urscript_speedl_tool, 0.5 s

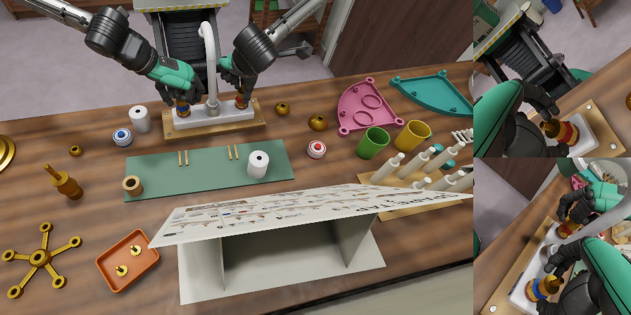R -112 475 464, -1 100 0, 96 1 27, 35, tips 14 21 124, 24 72 125, 6 72 125, -10 39 62, -22 39 56. L 37 476 500, 0 100 0, 22 0 -98, 38, tips 15 -19 124, 23 -72 125, 7 -73 125, -10 -40 63, -22 -38 57. Base. Camera 1335, 4 84 54, 100 -5 0

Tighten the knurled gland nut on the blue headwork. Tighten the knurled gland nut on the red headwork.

speedl(in_tool([0.004, -0.001, 0.001, 0.00, -0.01, -1.94]), a=5) # right
rq_move(158) # right
set_thumb([0.002, 0.000, 0.002]) # right
set_index([0.000, 0.000, 0.000]) # right
set_middle([0.002, 0.002, 0.002]) # right
set_ring([0.000, -0.001, 0.002]) # right
set_little([0.000, 0.000, 0.005]) # right
speedl(in_tool([-0.003, 0.002, -0.001, 0.00, 0.01, -1.88]), a=5) # left
rq_move(156) # left
set_thumb([0.000, 0.000, 0.000]) # left
set_index([0.000, 0.000, 0.000]) # left
set_middle([0.000, 0.000, 0.000]) # left
set_ring([0.001, 0.001, 0.003]) # left
set_little([0.001, -0.001, 0.004]) # left
set_base([0.000, 0.000, 0.000])
